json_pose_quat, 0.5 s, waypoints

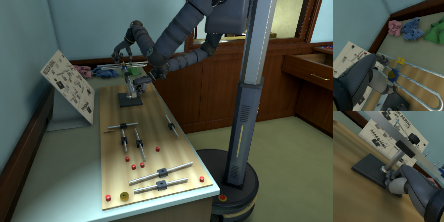R 474 166 790, 26 24 -94, 72 60 35, 0, tips 34 67 98, 20 42 63, 5 40 64, -10 37 58, -22 37 54. L 590 88 957, 0 0 -100, -100 -10 0, 74, tips 15 -4 124, 24 -92 125, 6 -94 125, -10 -41 66, -21 -39 60. Base. Camera -166 1140 1298, 37 -80 -46, -91 -42 -1
{"right": {"position": [0.474, 0.166, 0.790], "rotation": [0.068, 0.413, 0.893, 0.167], "gripper": 0.000, "thumb": [0.034, 0.067, 0.098], "index": [0.020, 0.042, 0.063], "middle": [0.005, 0.040, 0.064], "ring": [-0.010, 0.037, 0.058], "little": [-0.022, 0.037, 0.054]}, "left": {"position": [0.590, 0.088, 0.957], "rotation": [0.000, -0.741, 0.672, 0.000], "gripper": 0.074, "thumb": [0.015, -0.004, 0.124], "index": [0.024, -0.092, 0.125], "middle": [0.006, -0.094, 0.125], "ring": [-0.010, -0.041, 0.066], "little": [-0.021, -0.039, 0.060]}, "base": [0.000, 0.000, 0.000]}

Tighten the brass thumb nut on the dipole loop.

{"right": {"position": [0.474, 0.161, 0.776], "rotation": [0.073, 0.414, 0.894, 0.157], "thumb": [0.032, 0.059, 0.105], "index": [0.020, 0.042, 0.064], "little": [-0.022, 0.037, 0.055]}, "left": {"position": [0.592, 0.089, 0.950], "rotation": [0.000, -0.738, 0.675, 0.000], "gripper": 0.032, "thumb": [0.015, -0.025, 0.124], "index": [0.024, -0.069, 0.125], "middle": [0.006, -0.071, 0.125]}}
